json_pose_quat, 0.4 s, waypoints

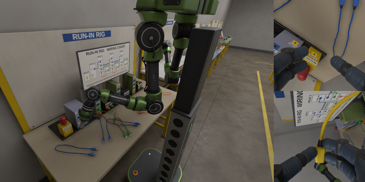R 408 -245 591, 47 82 -33, -17 -29 -94, 7, tips 0 -11 144, 12 13 146, -12 13 146. L 346 449 244, 41 -7 -91, -41 87 -26, 32, tips 0 25 145, 12 -24 146, -12 -24 146. Base. Camera -258 770 843, 50 -71 -50, -80 -60 5
{"right": {"position": [0.408, -0.245, 0.591], "rotation": [0.557, -0.789, 0.212, -0.149], "gripper": 0.007, "thumb": [0.000, -0.011, 0.144], "index": [0.012, 0.013, 0.146], "middle": [-0.012, 0.013, 0.146]}, "left": {"position": [0.346, 0.449, 0.244], "rotation": [0.197, -0.235, 0.948, -0.087], "gripper": 0.032, "thumb": [0.000, 0.025, 0.145], "index": [0.012, -0.024, 0.146], "middle": [-0.012, -0.024, 0.146]}, "base": [0.000, 0.000, 0.000]}

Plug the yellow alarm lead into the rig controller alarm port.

{"right": {"position": [0.409, -0.249, 0.590], "rotation": [0.558, -0.788, 0.212, -0.149], "gripper": 0.000, "thumb": [0.000, -0.001, 0.140], "index": [0.012, 0.004, 0.143], "middle": [-0.012, 0.004, 0.143]}, "left": {"position": [0.346, 0.446, 0.245], "rotation": [0.197, -0.234, 0.948, -0.086], "thumb": [0.000, 0.026, 0.145], "middle": [-0.012, -0.025, 0.146]}, "base": [-0.006, 0.014, 0.000]}
